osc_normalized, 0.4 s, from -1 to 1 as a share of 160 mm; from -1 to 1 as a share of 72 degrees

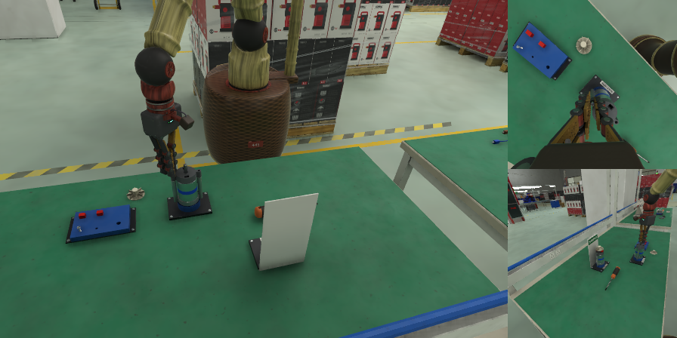R 509 -317 150, 0 0 -100, -74 67 0, 7. Base. Camera 1233 -266 677, -77 20 -60, 22 98 4

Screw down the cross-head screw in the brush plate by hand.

[-0.008, 0.029, -0.001, -0.003, -0.004, -0.688, 0.66, 0.000, 0.000, 0.000]
